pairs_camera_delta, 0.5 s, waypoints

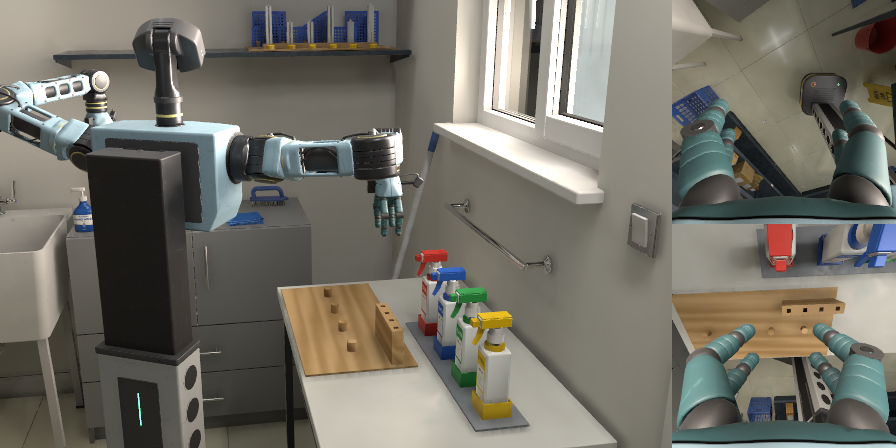R 134 6 1859, 2 96 27, 14 26 -95, 60, tips 19 -38 131, 19 38 131, -19 38 131, -19 -38 131. L -686 -194 2112, 0 96 28, 95 8 -30, 112, tips 19 66 131, 19 -66 131, -19 -66 131, -19 66 131. Base. Camera 840, 0 -96 -28

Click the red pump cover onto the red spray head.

done
